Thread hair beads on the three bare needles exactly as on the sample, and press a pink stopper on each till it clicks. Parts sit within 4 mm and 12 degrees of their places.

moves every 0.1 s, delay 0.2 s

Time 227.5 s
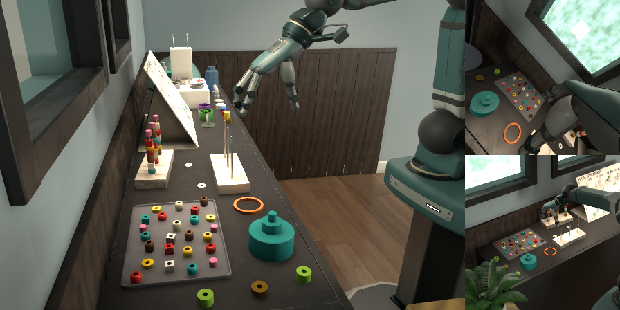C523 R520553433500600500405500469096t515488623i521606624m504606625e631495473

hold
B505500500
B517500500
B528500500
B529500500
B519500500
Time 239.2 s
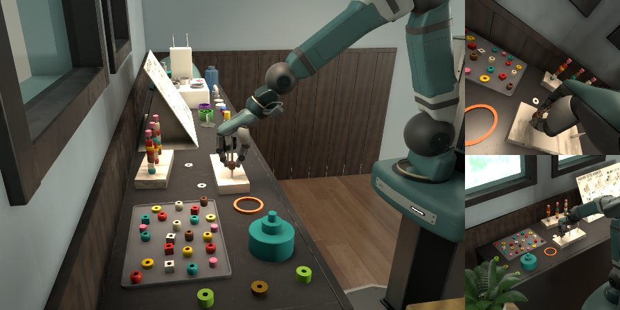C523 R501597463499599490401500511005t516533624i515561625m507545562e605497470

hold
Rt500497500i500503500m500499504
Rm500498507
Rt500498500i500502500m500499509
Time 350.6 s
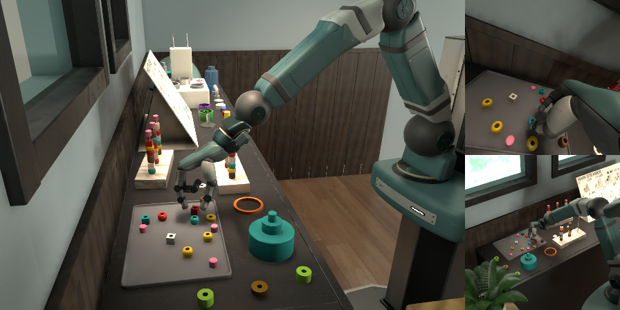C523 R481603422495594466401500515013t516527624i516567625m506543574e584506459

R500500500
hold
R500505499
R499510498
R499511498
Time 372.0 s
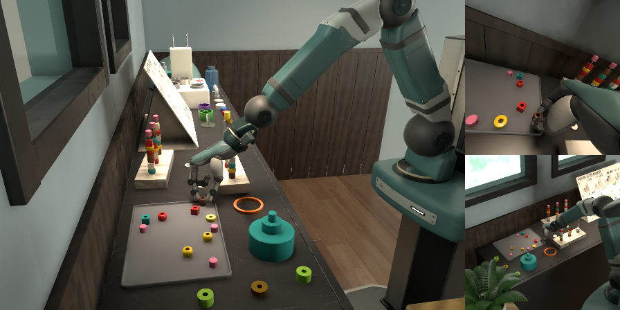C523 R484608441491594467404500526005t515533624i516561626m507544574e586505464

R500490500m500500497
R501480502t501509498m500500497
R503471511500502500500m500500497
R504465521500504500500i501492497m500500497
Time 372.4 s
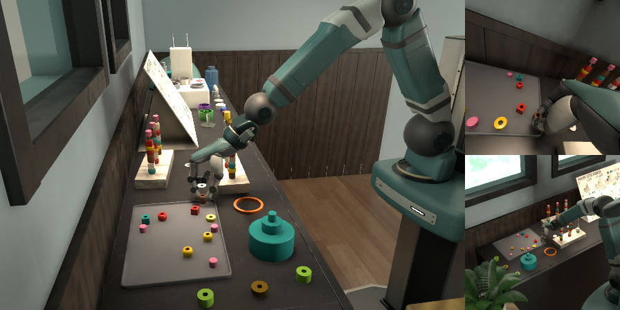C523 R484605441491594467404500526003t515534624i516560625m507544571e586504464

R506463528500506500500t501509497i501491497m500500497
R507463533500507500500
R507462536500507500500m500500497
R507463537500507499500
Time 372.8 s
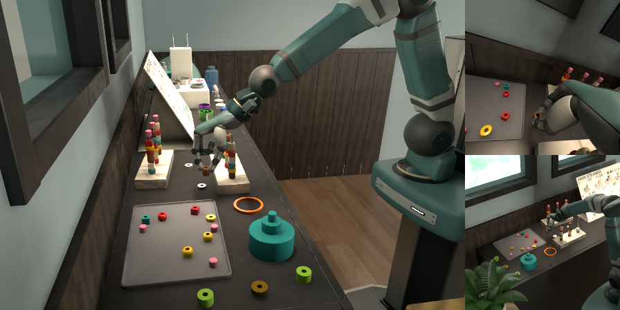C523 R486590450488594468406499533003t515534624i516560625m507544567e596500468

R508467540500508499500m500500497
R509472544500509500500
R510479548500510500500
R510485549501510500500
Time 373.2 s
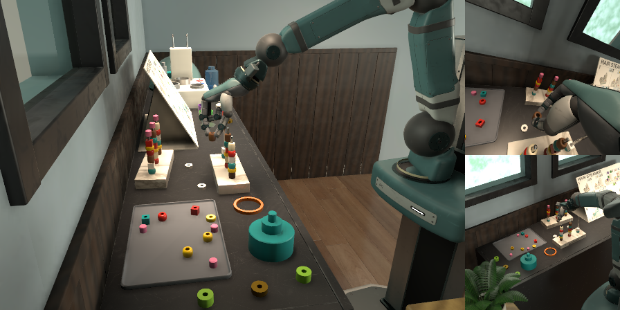C523 R490575467485594469410500544003t515534624i516560625m507544564e607497471

R510491549501510500500
R510497547500510500500
R507503536500508499500
R505508524500505499500
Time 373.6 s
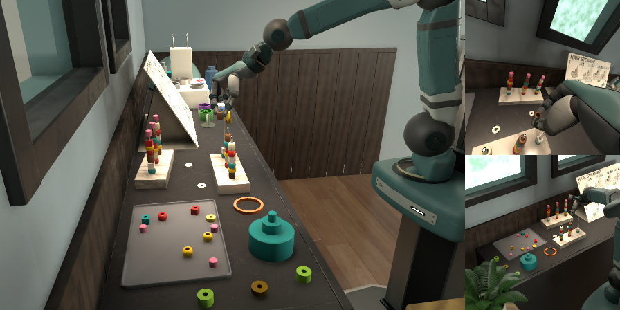C523 R494569487480594472418500557003t515534624i516560625m507544563e613496473

R502506513501502500500
R501502505
hold
hold
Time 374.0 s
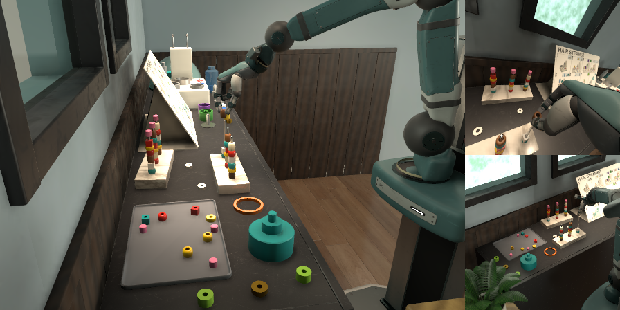C523 R496571496479594473422500562003t515534624i516560625m507544563e613496474

R501503500
R501507500
R501509500
R501512500
R500518500
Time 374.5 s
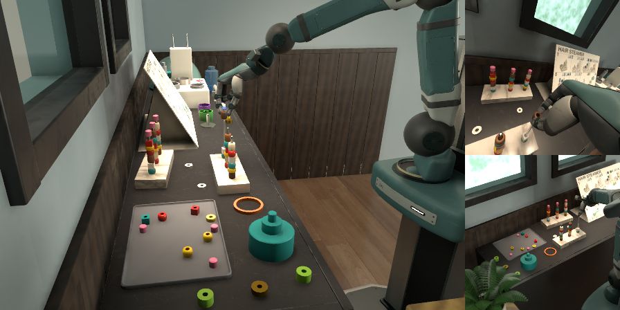C523 R496573496479594474422500562003t515534624i516560625m507544563e613496474

R499525500t500503499m500501499
R500530500t500500501i500500501
R499539500t500500501i500501501m500500501
R499531500t501502500i500498500m500500502
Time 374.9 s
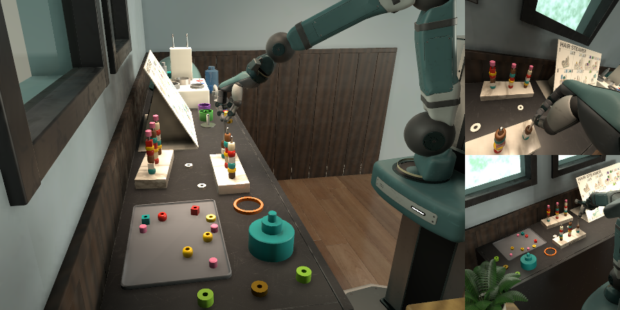C523 R496578496478594474422499562000t516539622i517554623m507544563e611496474

R500524500
R500515500t500501499i500499499m500500499
Rt500499500i500502500
Rt499497500i499504500
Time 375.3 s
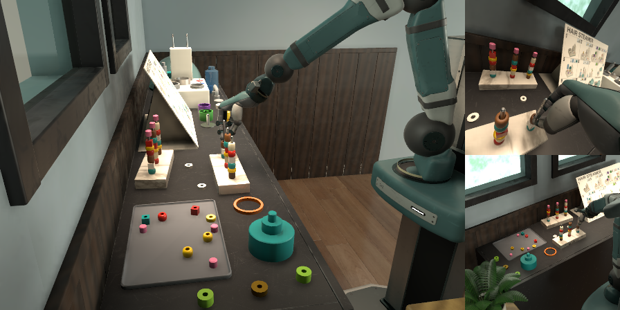C523 R496592496478594474422499562000t516538623i517554624m507545564e605497476

R500506500t499495500i499506501
Rt500491501i499511502m500498503
Rt500491501i499512502m499499507
Rt500493501m499501506
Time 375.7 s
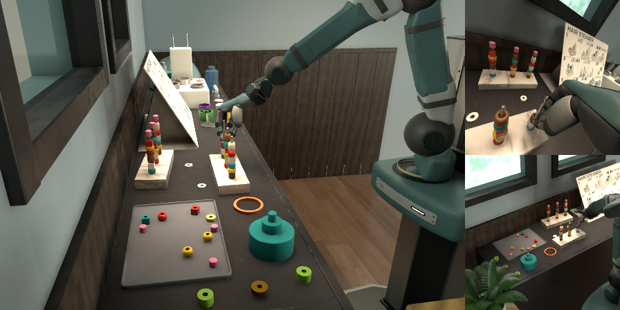C523 R496593496478594474422499562001t515535623i516557623m507545563e604497476

Rt500498501i499502501m500500504
Rm500500502
Rt500501500i500498500m500500502
Rm500500502
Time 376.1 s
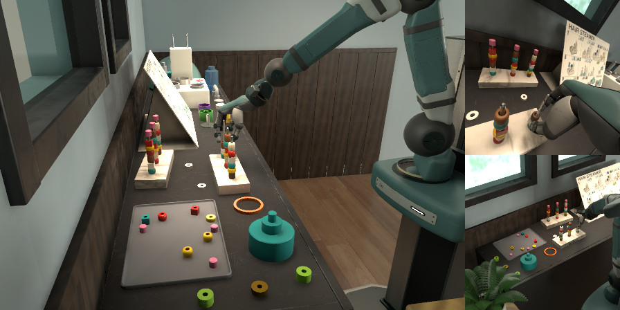C523 R496594496479594474422500562015t515526625i515568626m506543570e604498476

Rm500500502
R500498500m500500502
R500488500m500500502
R500476500m500500502
R501466500
R500461498
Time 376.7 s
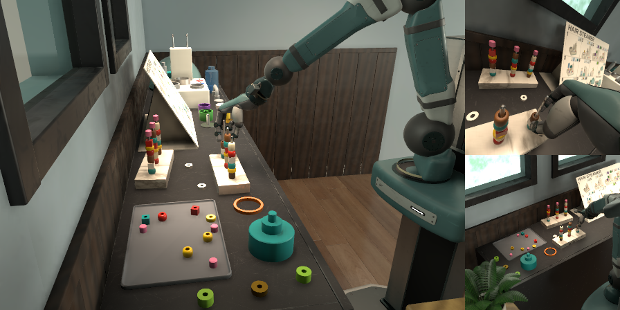C523 R496592496479594474422500562013t515527624i515567625m506543573e605497476

R495463491500498500500
R490470480500496500500
R484483468500493500500
R480495458500491500500
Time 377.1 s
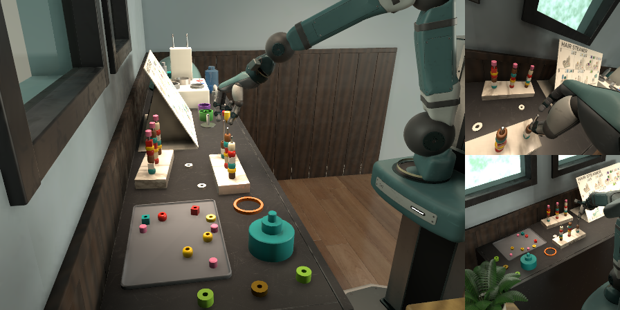C523 R495576494479594473421500561013t515527624i515567625m507543574e611496474

R477505454500490500500
R478510453500490500500
R479515454500491500500
R479519455500491500500
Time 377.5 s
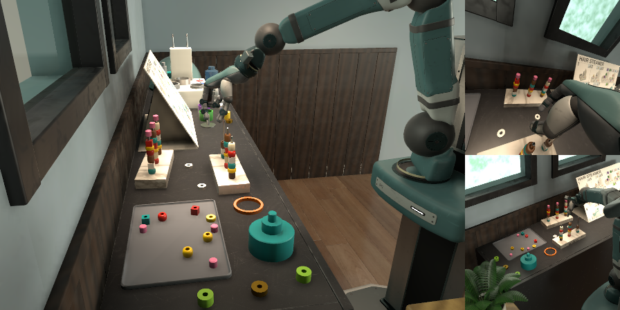C523 R488572478483594471414500551013t515527624i515567625m507543574e607497473

R479522456499492500500
R480523456499492501500
R480524456500492501500
R480524457500493501500
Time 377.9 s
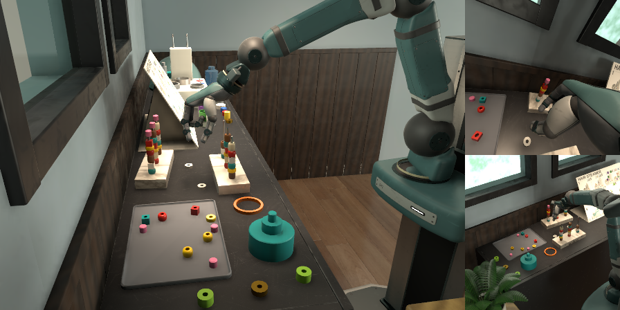C523 R478580459488594469408501538013t515527624i515567625m507543574e595500470

R480524457499493500500
R481523458499493500500
R483523461500494501500
R485523467500495501500
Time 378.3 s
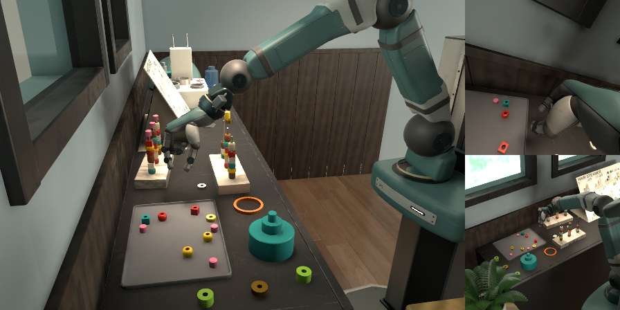C523 R470590440491594468404500527013t515527624i515567625m507543574e583506465

R490522478
R496519489499499500500
R499511496
R500504499
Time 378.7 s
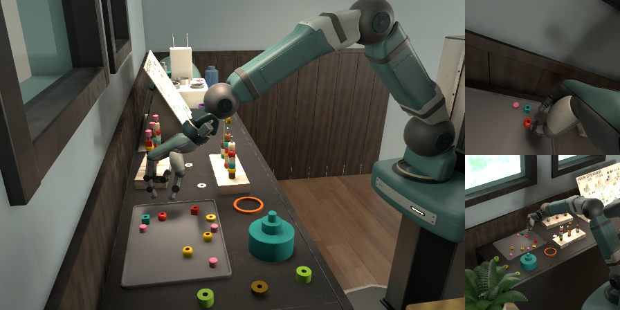C523 R463600427493594467402500520013t515527624i515567625m507543574e573513459

hold
hold
R500504498
R499509497500499500500
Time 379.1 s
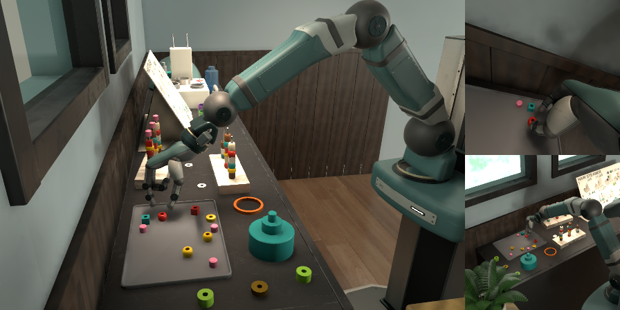C523 R463603426493594466402500520013t515527624i515567625m507543574e572514458

R499511498
R500509499
R500509500
R500508500
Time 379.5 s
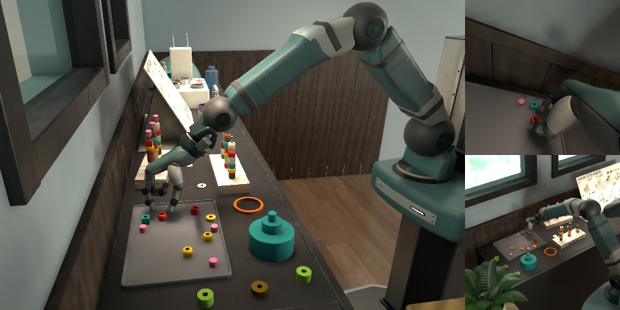C523 R463607425494594467402500519013t515527624i515567625m507543574e570516458

R500505501
hold
R500500500
Rt500505500i500495500
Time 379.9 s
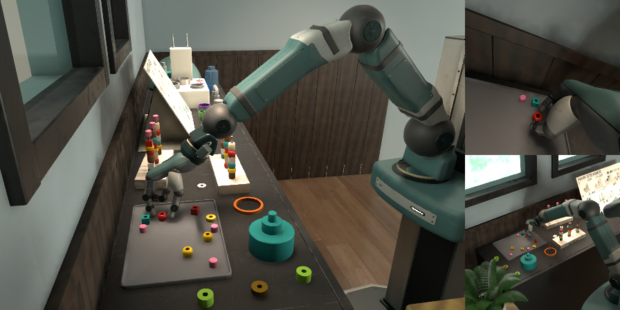C523 R463610425494594467402500519013t515527624i515567625m507543574e569517457

hold
Rt500505500i500494500
Rt500499500
Rt501503499i501495499
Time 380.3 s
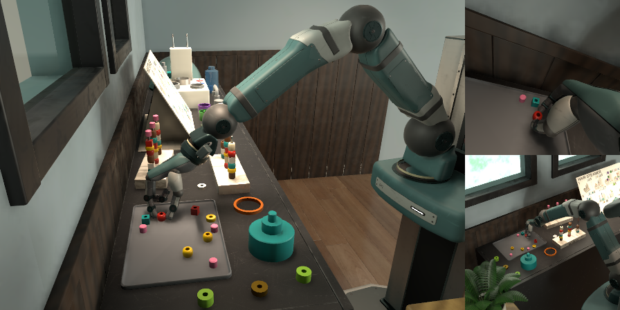C523 R463610425494594467402500519008t515530624i515563626m507543574e569517457

Rt501508497i501492497m500500497
R500498500t501511497i501492497
R500490501t501511497i502491497m500500497
R501482503m500500497
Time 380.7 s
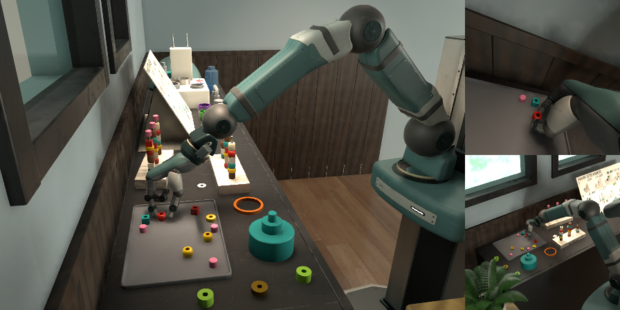C523 R463610425494594467402500519006t515531624i515561625m507543572e569517457

R506476512500502500500m500500497
R510473522500503500500m500500497
R515473531500505500500i501490497m500500497
R517475536500506500500m500500497
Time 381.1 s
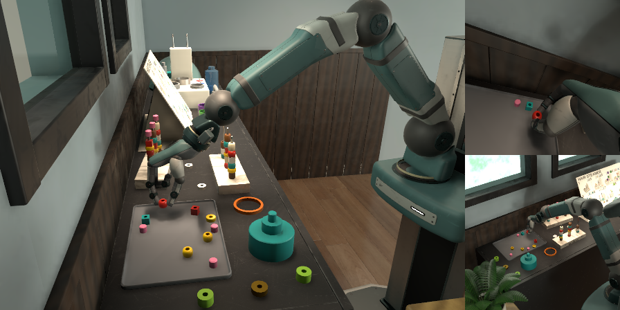C523 R464601428493594467402500521006t515532624i516561625m507543569e573514459

R518476538500506500500m500500497
R518475540500507500500
R519475541500507500500t501511497m500501498
R519475541501507499500
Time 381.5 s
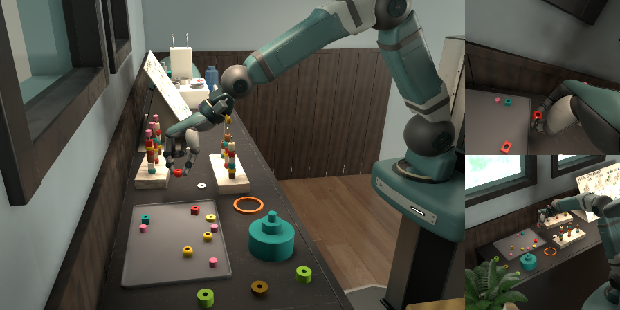C523 R472590444489594467405499530006t515531624i516561625m507544565e584506465

R518476540501507499500
R518476541500508500500
R519478542500508500500
R519480543500508499500
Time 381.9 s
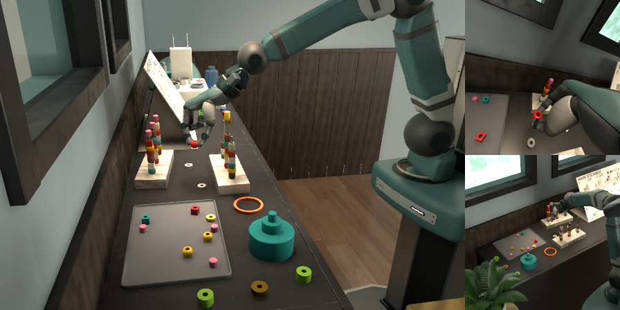C523 R480579461486594469408500540006t515532624i516561625m507545564e596500470

R520485544500509499500
R520489545500509500500
R520493544501509500500
R518497541500509499500
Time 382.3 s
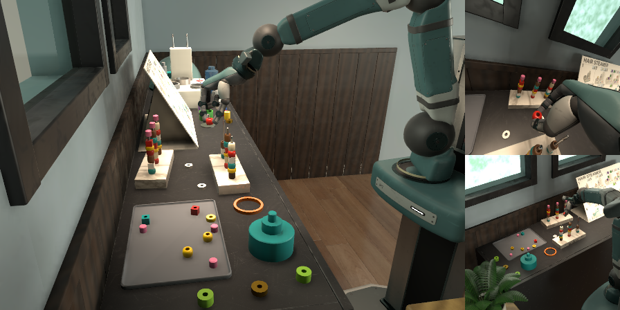C523 R488571479482594471415500552006t515532624i516561625m507545564e607497472

R514504531500507499500
R509508520501504500500
R504506510
R501502504
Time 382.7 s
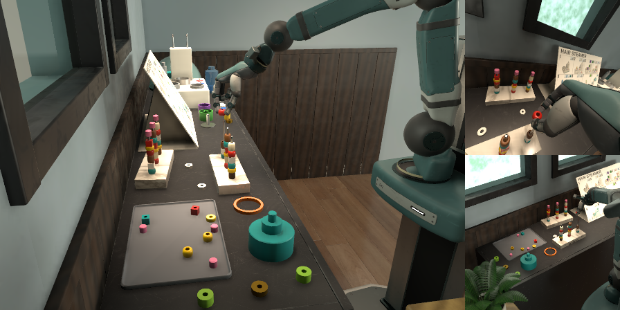C523 R495571494479594473421500562006t515532624i516561625m507545564e613496473

hold
hold
R500503500
R500506500
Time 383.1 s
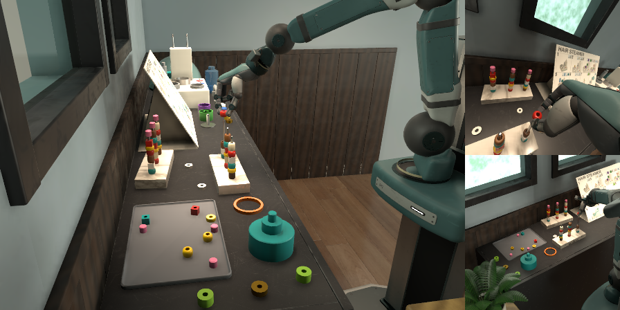C523 R496572496478594474422499562006t515532624i516561625m507545564e613496474

R500508500
R500509500
R500512500
R499516500t502510498m500501499
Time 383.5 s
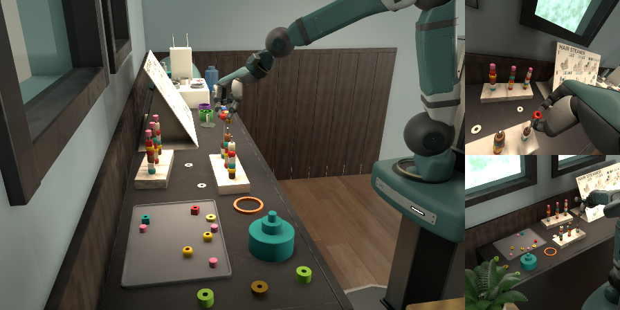C523 R496575496478594474422499562006t515532624i516561625m507545564e612496474

R499521500
R500525500
R500525500
R500522501t501508498i500493498
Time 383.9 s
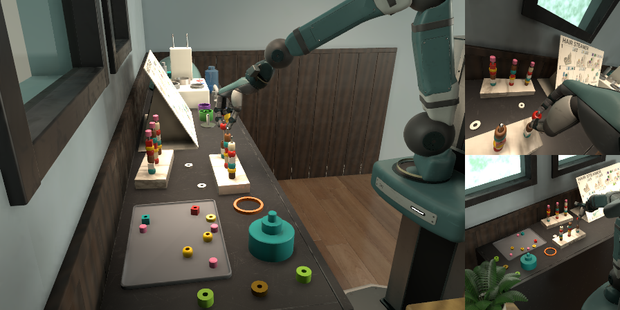C523 R496583495478594474422499562007t516531624i516560625m507545563e609496474

R500513501t500503499i500498499
Rt500499500i500501500
R500500500t500497500i500503500
Rt500496500i500504500
